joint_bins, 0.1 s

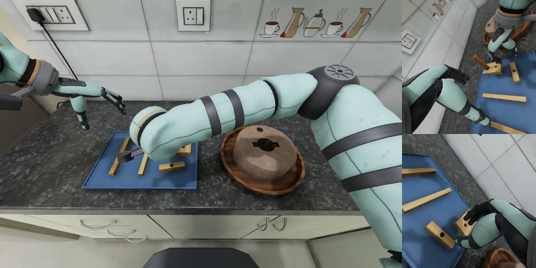R joints 110 24 -79 110 96 -107 136, 416 99 123, 0 -1 -100, 99 16 -1, 34, tips 13 16 105, 20 63 105, 5 63 105. L joints 73 96 -39 121 131 -77 25, 439 251 234, 0 0 -100, -70 71 1, 79, tips 13 7 104, 18 -85 105, 3 -85 105. Torso joints 211. Base. Head 0 38. Camera 165 3 471, 68 0 -74, 0 -100 0

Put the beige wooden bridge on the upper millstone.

123 124 124 126 121 131 128 107 128 128 128 128 128 128 128 128 128 128 128 128 128 128 128 128 249 128 128 128 128 128 128 128 128 128 128 128 128 128 128 128
